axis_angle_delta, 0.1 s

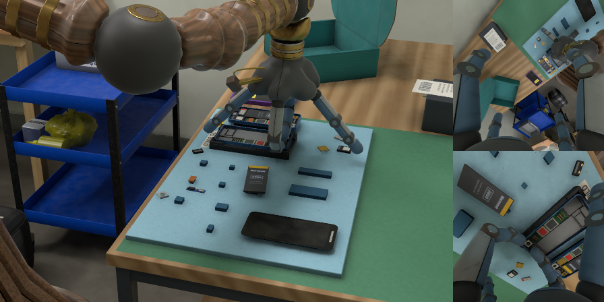R 653 107 32, -1 0 -100, 5 100 -1, 21, tips 0 -21 164, 143 0 161, 0 19 163, -143 0 160. L 738 285 449, 0 0 -100, 0 -100 0, 195, tips 0 110 179, 110 0 179, 0 -110 179, -110 0 179. Camera 794 -1040 629, -19 86 -47, 98 22 1

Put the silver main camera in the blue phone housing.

right position: 0.0 -0.6 0.2; gripper: 3.3; thumb: 0.0 -0.8 -0.1; index: 0.2 0.0 -0.2; middle: 0.0 0.9 0.0; ring: -0.2 0.0 -0.2
left position: 0.0 0.0 0.0; rotation: 0.12 -0.80 0.59 0.1
